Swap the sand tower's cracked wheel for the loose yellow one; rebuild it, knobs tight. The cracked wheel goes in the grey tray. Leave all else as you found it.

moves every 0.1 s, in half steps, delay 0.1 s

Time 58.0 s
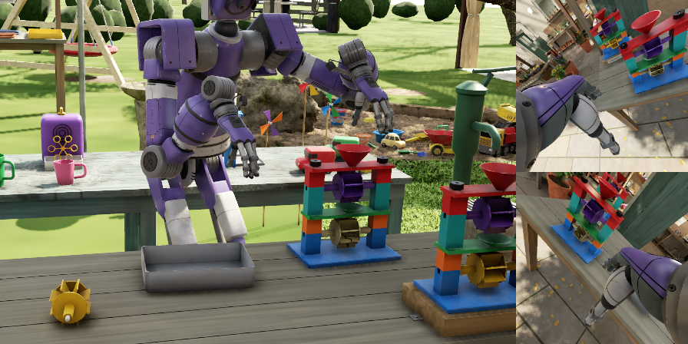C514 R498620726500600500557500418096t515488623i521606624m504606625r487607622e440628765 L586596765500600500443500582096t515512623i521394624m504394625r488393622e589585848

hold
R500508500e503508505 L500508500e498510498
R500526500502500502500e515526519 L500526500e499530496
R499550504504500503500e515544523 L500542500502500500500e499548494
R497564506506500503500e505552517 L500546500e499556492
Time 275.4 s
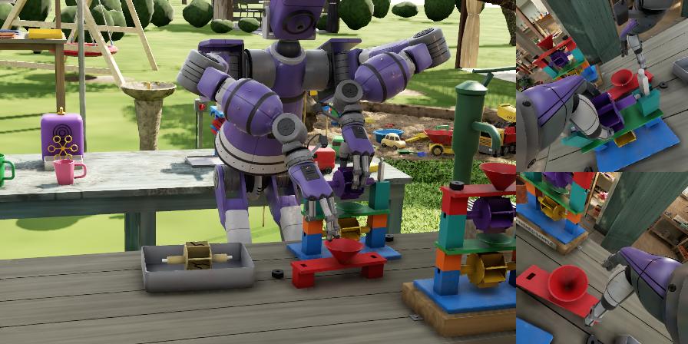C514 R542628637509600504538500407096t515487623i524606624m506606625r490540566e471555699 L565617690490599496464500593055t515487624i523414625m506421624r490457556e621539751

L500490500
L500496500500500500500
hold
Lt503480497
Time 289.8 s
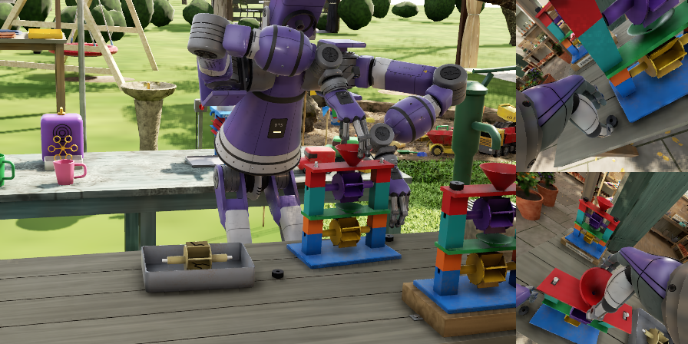C514 R565594686511599506535502406094t515492624i524603625m506601626r490542558e476533704 L596649716499600500462500592042t515482624i524425625m506424625r490460566e643567777

Ri500503499r500498506
Rr500499505
hold
Rr500500502
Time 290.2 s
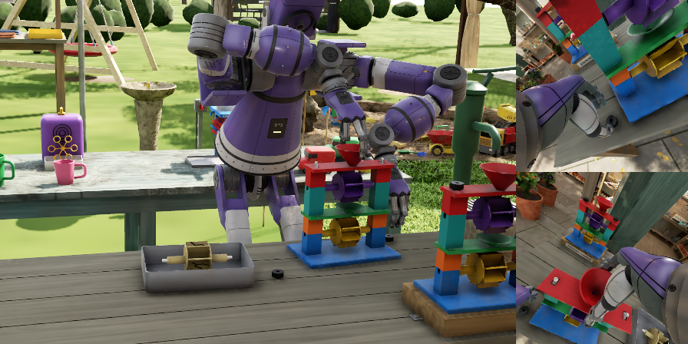C514 R565594686511599506535502406096t515488623i524602626m506606625r490540565e476533704 L596649716499600500462500592042t515482624i524425625m506424625r490460566e643567777

R498492498e497492504 L500506500
R496478497t500503501i500502499m500499500r500500501e495484507 L500514500
R491462495t500511502i500497500m500494500e484480510 L500518500
R483452489t500516502i500492500m500488500e478480511 L500516500
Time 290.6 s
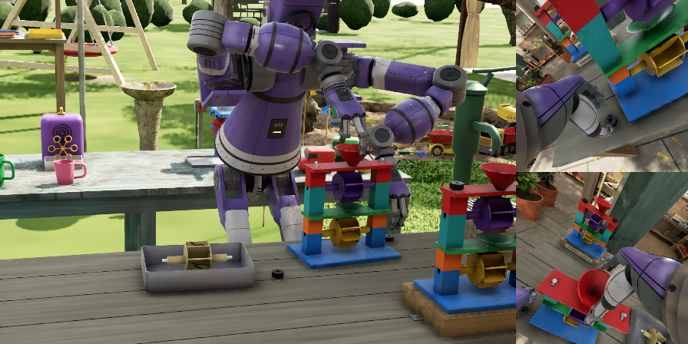C514 R564590685511599506535502406095t515492624i523598627m506604625r490540566e475531706 L596651716499600500462500592042t515482624i524425625m506424625r490460566e643568777

R466458474498498502500t500513500i500494499m500488500 L500512500
R444472457t500509499i500496498m500488500
R429502446499500504500t500508500i500494499m500488500
R422530441499500504500t500512500i500490500m500488500
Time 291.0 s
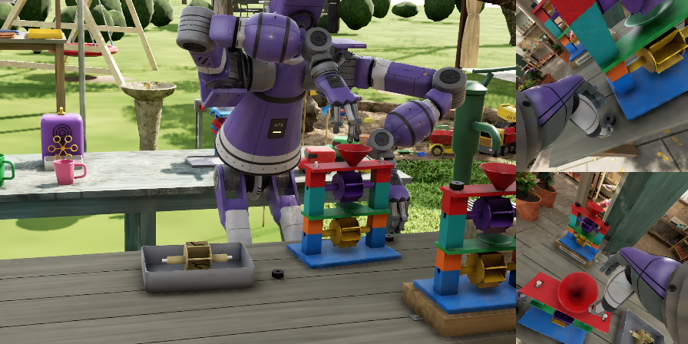C514 R554585677509599505536502407067t515507624i523590626m506588625r490540566e465531707 L596653716499600500462500592042t515482624i524425625m506424625r490460566e643569776

R428556442497498504500t500511500i500489500m500488500e445532502
R432574443497498504500t500503500i500489500m500495500
R441582450497500504500t500502500i500496500m500495500
R445590453497500504500t500498500m500499500
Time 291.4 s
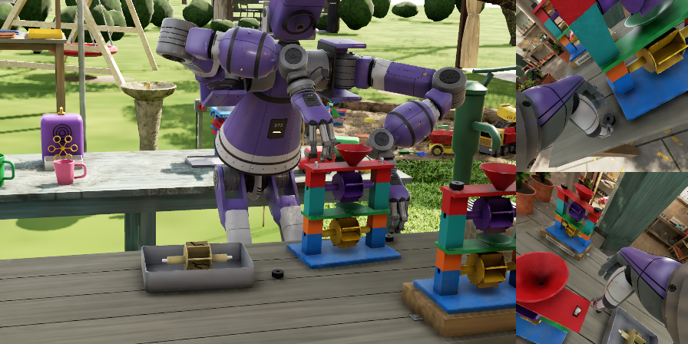C514 R540599666507600504537501407047t515515625i523577626m506578625r490540566e455539707 L596653716499600500462500592042t515482624i524425625m506424625r490460566e643569776

R452592456497500504500t501506499i500498499m500496499r500500499
R456598459497498506500t500502500i500497500m500499500r500501500e487544494
R461600462t500505500i500497500m500497500r500500499e495540493
R465598462497500504500t500511498i500493499m500494499r500500498
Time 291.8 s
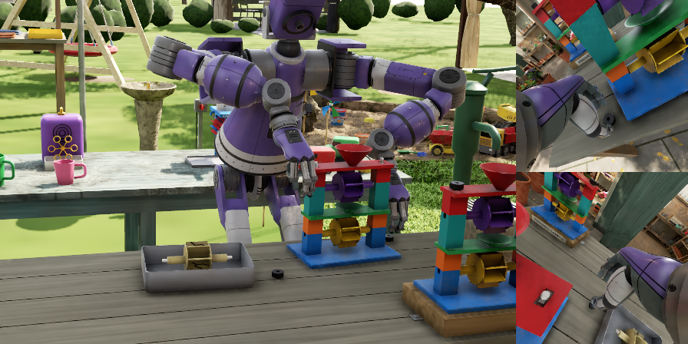C514 R531618657504600503538501407041t515519624i523575625m506575625r490541566e452549705 L596653716499600500462500592042t515482624i524425625m506424625r490460566e643569776

R465602464497500504500t500499500i501500500m500501500r500500501
R467604464495500503500i500502500r500500501
R472596469497500504500
R479588477498498502500m500501500e515542492
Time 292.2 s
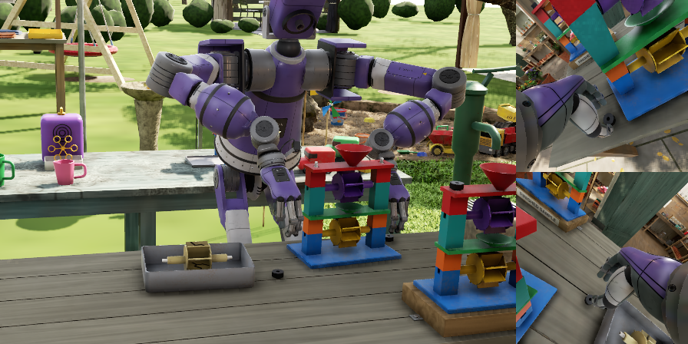C514 R524640650501600501538501407041t515519624i524575625m506575625r490540566e453560704 L596653716499600500462500592042t515482624i524425625m506424625r490460566e643569776

R486570486498498502500
R491552493
R495534495
R498522498
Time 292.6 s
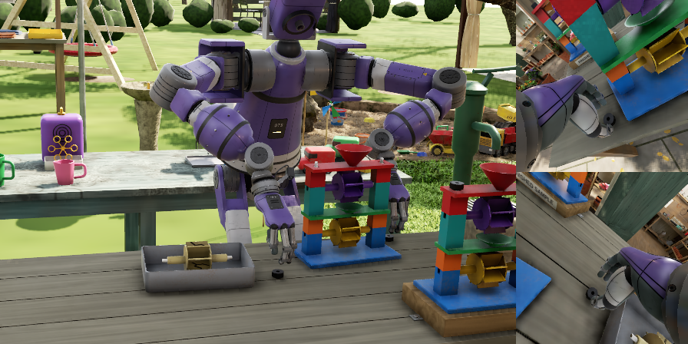C514 R521651648500600500539500408042t515518624i523575625m506575625r490540566e455566703 L596653716499600500462500592042t515482624i524425625m506424625r490460566e643569776

R500512500
hold
hold
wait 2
R500510502 L502510500
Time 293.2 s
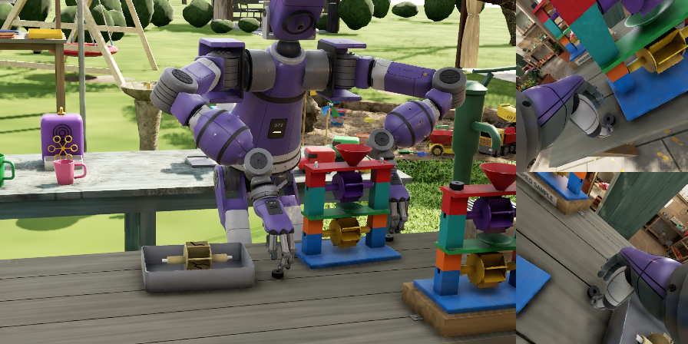C514 R521653648500600500539500408042t515518624i523575625m506575625r490540566e455567703 L596653716499600500462500592042t515482624i524425625m506424625r490460566e643569776

R497520504 L502522500
R499528504 L502528502
R500526500t500503500i500498500m500498500 L500526500t500497500i500502500m500502500
R500522500t500506500i500496500m500495500 L502522500t500495500i500504500m500504500
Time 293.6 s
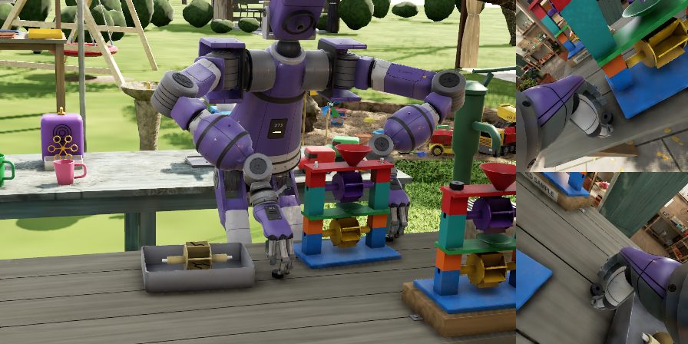C514 R521658648500600500538500408041t515519624i523575625m506575625r490540566e456570703 L596658716499600500462500592041t515481624i523425625m506425625r490460566e642572776

R500514500i500496500 L500516500t500495500i500504500m500504500
Rt500505500i500496500m500495500 Lt500496500i500504500m500504500
R500502500t500504500i500496500m500495500 Lt500496500i500504500m500504500
Rt500504500i500496500m500495500 Lt500496500i500504500m500504500
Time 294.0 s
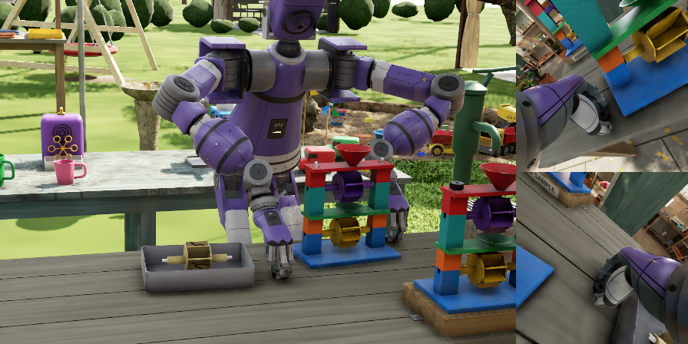C514 R521659648500600500539500408029t515525624i523569625m506569625r490540566e456571703 L596660716499600500462500592030t515475624i523431625m506430625r490460566e642573776

Rt500504500i500496500m500495500 Lt500496500i500504500m500504500
Rt500504500i500496500m500495500 Lt500496500i500504500m500504500
Rt500499500i500496500m501500500 Lt500496500i500504500m501504500
Rt500499500i500496500m500501500 Lt500501500i500504500m501500500
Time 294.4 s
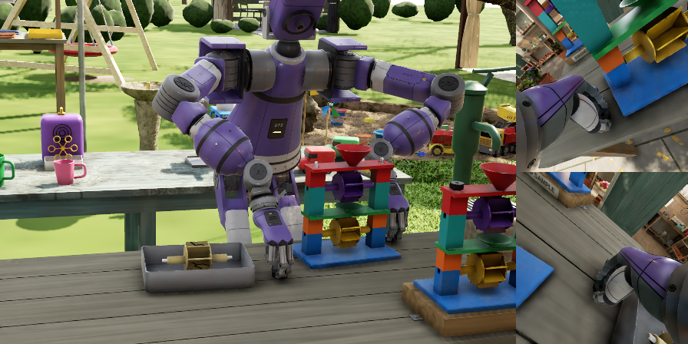C514 R521659648500600500539500408023t515527625i523565625m506565626r490540566e456571703 L596660716499600500462500592022t515472625i524435625m506434625r490460566e642573776

Rt500502499i501500500m500499499 Lt500501500i500502500m500499500
Rt501511497i500498499m500495498r500500499 Lt500491498i500502499m500504499r500500499
Rt501517495i499495498m500492497r500500497 Lt501482495i499505498m499508497r500500497
Rt501514497m500493498 Lt501487497i499504499m500506498
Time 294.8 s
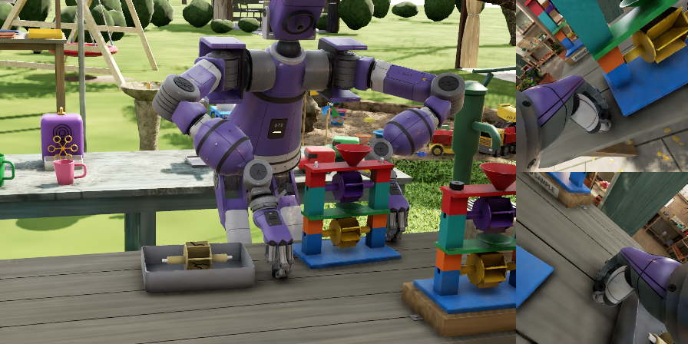C514 R521659648500600500539500408020t515529624i524564625m507565625r490540565e456571703 L596660716499600500462500592020t515470624i524437625m506435625r490460565e642573776

Rt501514496i499493498m499492497r500500497 Lt501487496i499505498m500507497r500500497
Rt501515496m499491497r500500497 Lt501486496i499506498r500500497
Lt501485495i499507498m499508497
Ri499493498r500500497 Lr500500497
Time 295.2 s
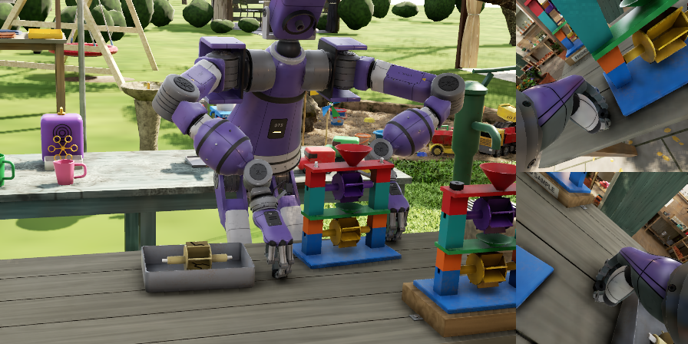C514 R521659648500600500539500408020t515529624i524564625m506564625r490540561e456571703 L596660716499600500462500592019t515470624i523437625m506435625r490460561e642573776

R500498500t501516496i498492498 L500498500t502484495m499509497
R500486500t501517495m500491497r500501497 L500486500i499508498m500509497r500499497
R500468500e498476498 L500470500
R503440505r500501498 L500446498t501483495r500499498
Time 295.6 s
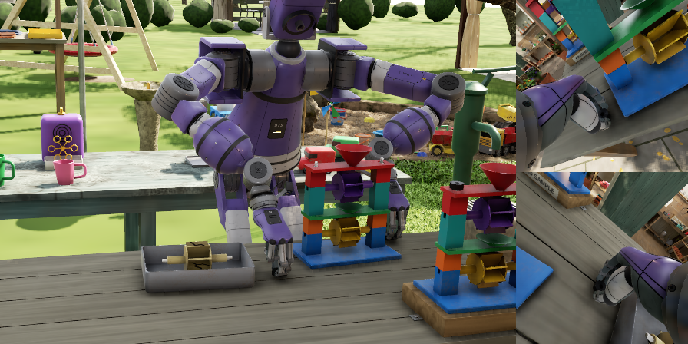C514 R521657648500600500538500408020t515529624i523564625m506564625r490541558e456569703 L596657716499600500462500592019t516469624i524437625m506435625r490459558e643572776

R508416511500498500500 L500422498500498498500m500509497r500499498e509454509
R513400520 L501402496500496498500m500510496e508444511
R516390527500496500500r500501499 L499392492502496500500t501481494i499509497r500499499e506442513
R520388529500494500500t502519494i499491497m500489496 L500390490502496500500t501480493m499511496e506444515
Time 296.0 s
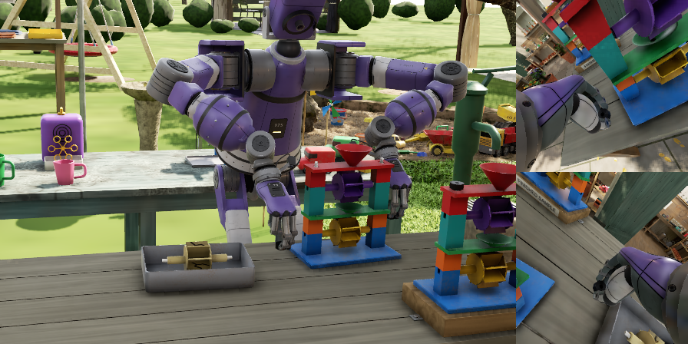C514 R524637652500600500540500408020t515529624i523564625m506564625r490542556e451558704 L597638715500600500460500592018t516469624i524437625m507435625r490458556e644561779

R521392532500494502500t502520493i499490497m500489495 L497390491500496500500e500446510
R523392534502494502500 L498390490500496500500i498509497
R524390538502494500500i499491497e496440514 L496388487500496500500
R528396541502496500500 L491394482502494500500
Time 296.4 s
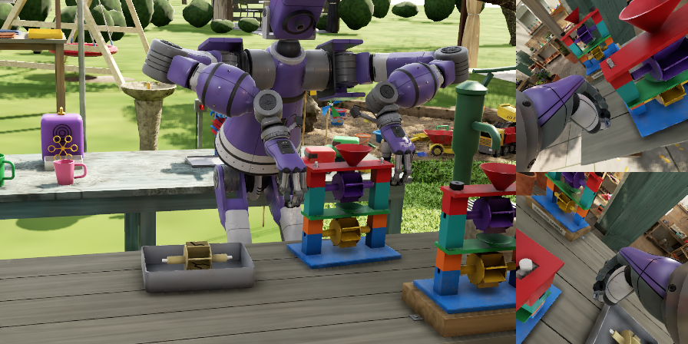C514 R528615659500600500544500410019t515530624i524563625m506564625r490543556e449547707 L596615713500600500457500590018t515469624i523437625m506435625r490457556e644551782

R533396546500496500500t501517495i499493498m499490496 L484392475500494500500e478440482
R536408554500494500500t502519494i498492497m499489496 L473404465500494500500e472442469
R539424561t502517495i499493498m500490496 L466422456e464452456
R542452565502496500500t501515496i499494498m500492497r500501500 L462452447500496500500e462466445
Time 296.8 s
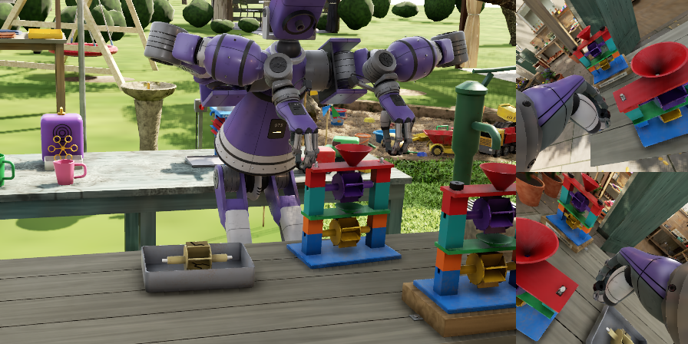C514 R535595670500600499547499411019t515529624i523563625m506564625r490543556e450537709 L591595706500600500454500589018t515469624i523437625m506435625r490457556e639539776

R541484561502496500500 L465484450500496500500
R531508547t501518495i499493498m500490496 L472508461
R521518532500498500500t501516496i499494499m500492497 L480518473500498500500
R512520516 L490518486
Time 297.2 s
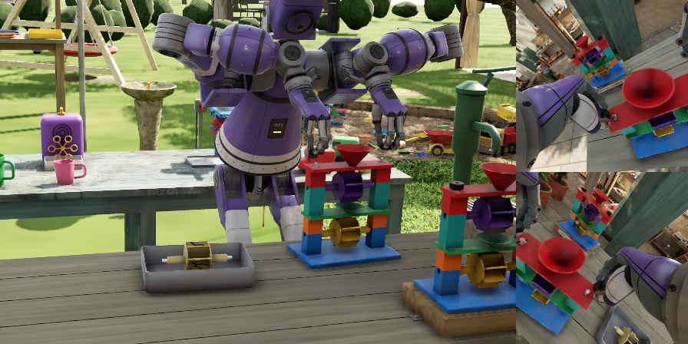C514 R542595680500600500548500412019t515529624i524563625m507564625r490544556e455534708 L585595698500600500452499588018t515469624i523437625m506435625r490457556e633538766

R507518509500498500500t501514496i499494498 L495516493
L498510498
R500504500
hold
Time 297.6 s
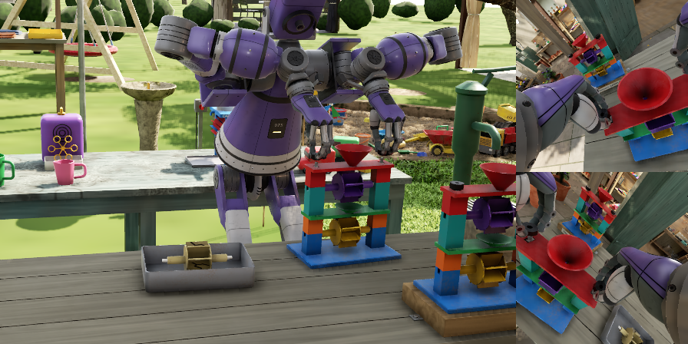C514 R543597681500600500549500413020t515529624i524563625m506564625r490544556e456535708 L585597697500600500452500587018t515469624i523437625m506435625r490457556e633539765

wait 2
R500502500 L500502500
R502506500502500500500 L498506500498498498500
R502510500 L496510501
R500510500 L496512501500500498500
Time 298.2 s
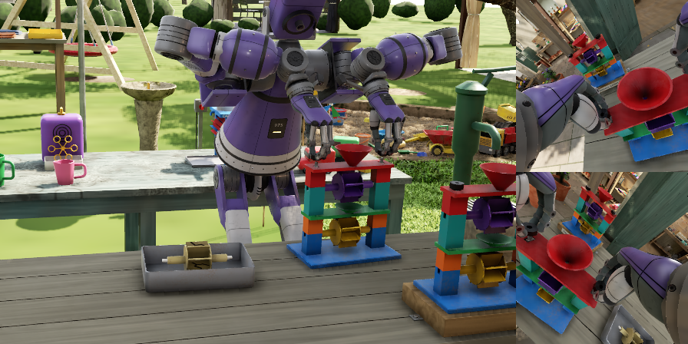C514 R543598681500600501549501413020t515529624i524563625m506564625r490544556e456536707 L584598697501600499451501587018t515469624i523437625m506435625r490457556e632539764

R500510500 L500512502
R500510500 L500512500500500498500
R500508500 L500510500
hold
